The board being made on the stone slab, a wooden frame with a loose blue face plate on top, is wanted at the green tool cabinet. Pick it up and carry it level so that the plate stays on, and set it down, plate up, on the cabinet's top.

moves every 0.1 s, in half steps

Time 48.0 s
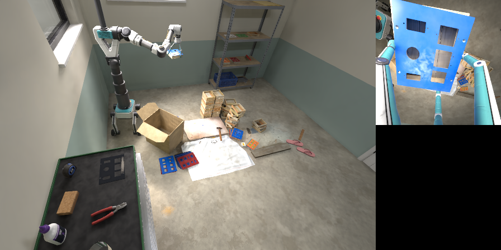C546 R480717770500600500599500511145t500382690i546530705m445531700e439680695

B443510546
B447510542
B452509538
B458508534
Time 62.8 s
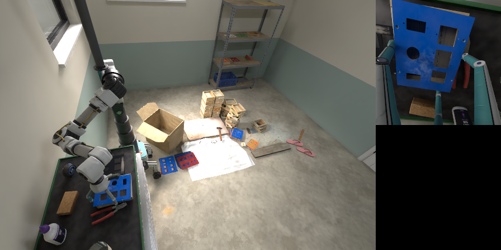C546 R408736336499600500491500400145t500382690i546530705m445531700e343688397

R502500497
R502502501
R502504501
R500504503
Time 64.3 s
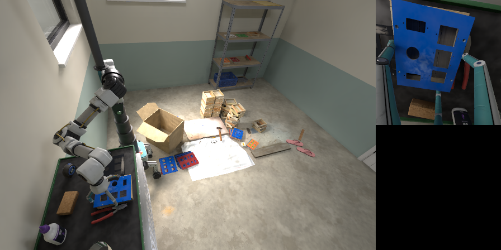C546 R408736335500600501490501400145t500381690i546529705m445531700e343689397

R504494495
R504494495
hold
hold
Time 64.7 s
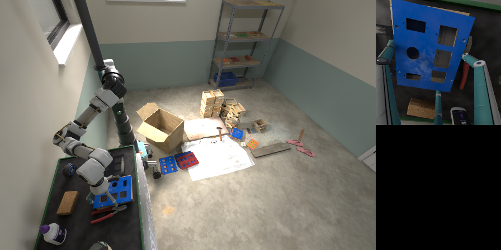C546 R409736334500600500490500400145t500381690i546529705m445531700e344688396

R501496506
R500496510
R498496512
R498496512
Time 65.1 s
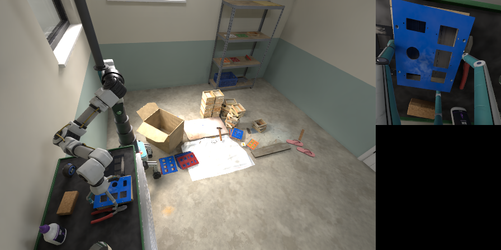C546 R408736335500600500490500400145t500381690i546529705m445531700e344688397

R500498510
R499500507
hold
R499500504
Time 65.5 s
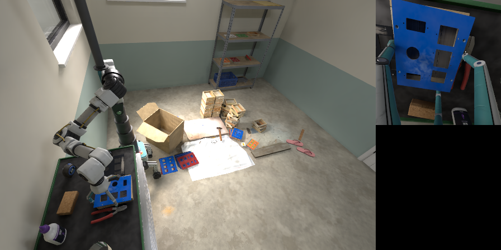C546 R408737335500600500490500400145t500381690i546529705m445531700e343689397

hold
hold
hold
Rt500486491i504502500m492504500
Rt500482488i505503500m495503501
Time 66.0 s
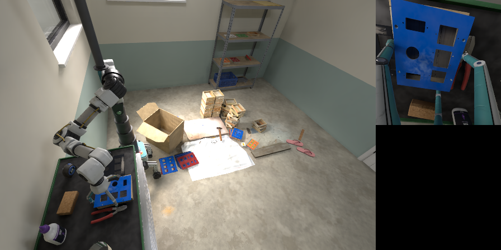C546 R408737336500600500490500400148t500379689i547529705m444532700e343689398

Rt500482488i507504500m495503502
R503498502t500495496i503502498m496503501
Rt500502501i503500497m494504500
Ri504500497m492505500
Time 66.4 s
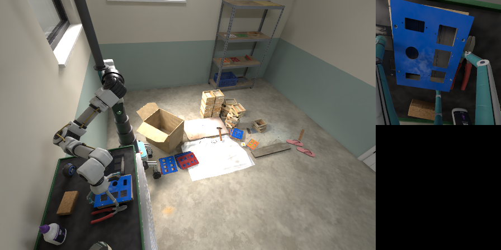C546 R408737336500600500490500400169t500365679i553532703m435538701e343689397

R500498503i502500497m493504499
Rt500499500i499499498m493504500
Ri498498498m494504500
Rm494503500
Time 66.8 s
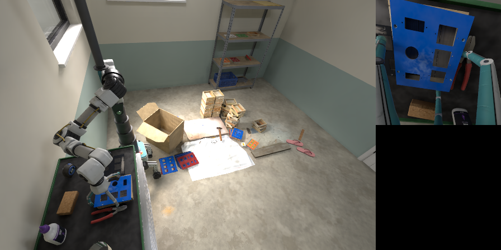C546 R408737336500600500490500400175t500364680i553530700m425543701e343689397

Rm493504499
Rt500500499m493504498
Rm494503499
hold
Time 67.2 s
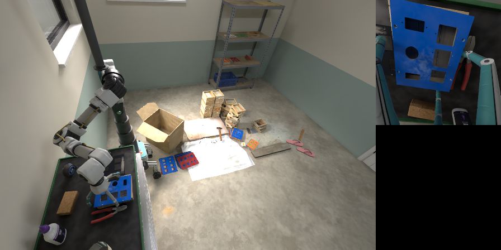C546 R408737336500600500490500400175t500365679i553530700m416548700e343689397

hold
hold
R502498504
R503498505
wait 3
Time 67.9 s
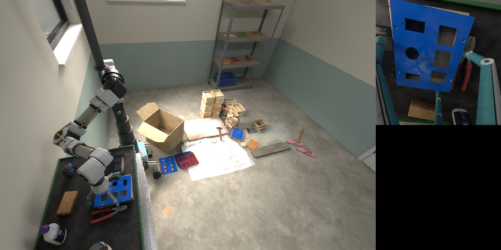C546 R408737336500600500490500400175t500365679i553530700m416548700e343689397

R502488501
R502480497
R505472491
R506468487
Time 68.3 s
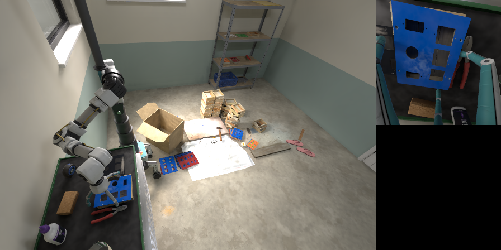C546 R409735335500600500490500400175t500365679i553530700m416548700e344688397

R507460482
R507450482
R507436488
R514424498
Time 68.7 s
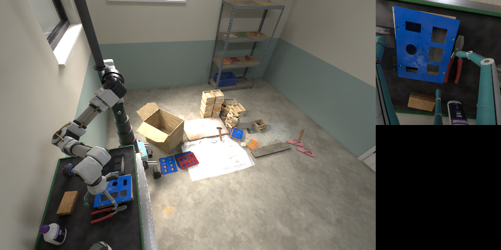C546 R409729332500600500490500400175t500365679i553530700m416548700e346685394

R541424512
R577432526
R609446536
R630458542e580478451
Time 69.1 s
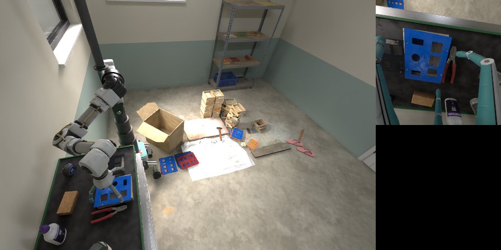C546 R421718335500600500490500400175t500365679i553530700m416548700e352681388

R635466546e584476452
R630470545e581474457
R616472541
R598476535
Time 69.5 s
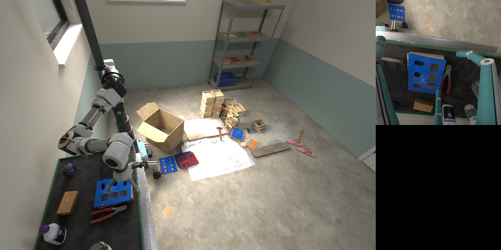C546 R440714341499600500490500400175t500365679i553530700m416548700e363677382

R565484524
R537490514
hold
R503496505498500499500
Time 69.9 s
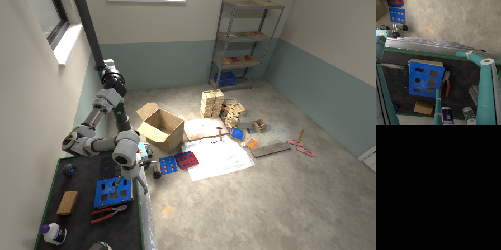C546 R446712343499600500490500400175t500365679i553530700m416548700e369676379

hold
hold
hold
hold
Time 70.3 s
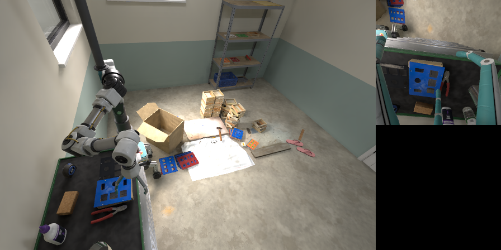C546 R446712343500600500490500400175t500365679i553530700m416548700e369676379

hold
hold
hold
hold
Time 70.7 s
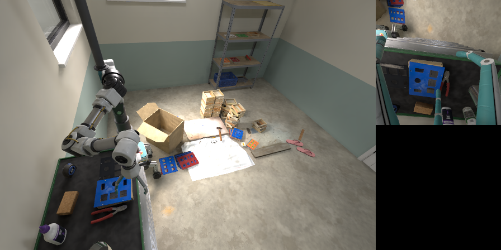C546 R446712343500600500490500400175t500365679i553530700m416548700e369676379

hold
hold
hold
hold
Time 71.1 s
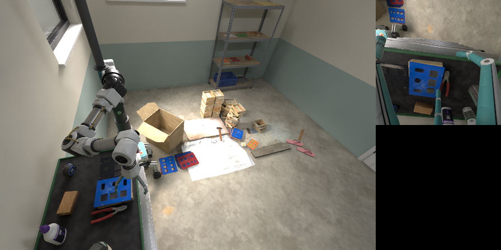C546 R446712343500600500490500400175t500365679i553530700m416548700e369676379

done
